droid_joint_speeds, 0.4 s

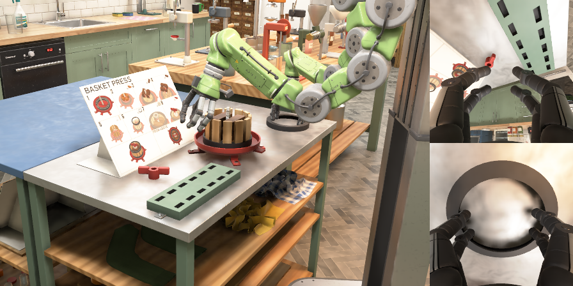R joints 64 -31 56 73 139 126 -79, 231 -477 24, 3 6 -100, -87 49 0, 98, tips 19 -57 147, 18 57 147, -18 57 147, -18 -57 147. L joints -22 11 27 86 110 135 81, 580 85 180, 37 20 -91, -47 88 1, 34, tips 19 25 146, 18 -25 146, -18 -25 147, -18 25 147. Torso joints 780. Base. Camera 456 1428 630, 4 -93 -36, -100 -5 2

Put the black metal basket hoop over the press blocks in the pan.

[0.00, 0.00, 0.00, 0.00, 0.00, 0.00, 0.00, 0.07, 0.000, -0.010, -0.003, 0.000, 0.013, -0.002, 0.000, 0.014, -0.004, 0.000, -0.017, -0.004, 0.00, 0.00, 0.00, 0.00, 0.00, 0.00, 0.00, 0.73, 0.000, 0.000, 0.000, 0.000, 0.000, 0.000, 0.000, 0.000, 0.000, 0.000, 0.000, 0.000, 0.000, 0.000, 0.000, 0.000]
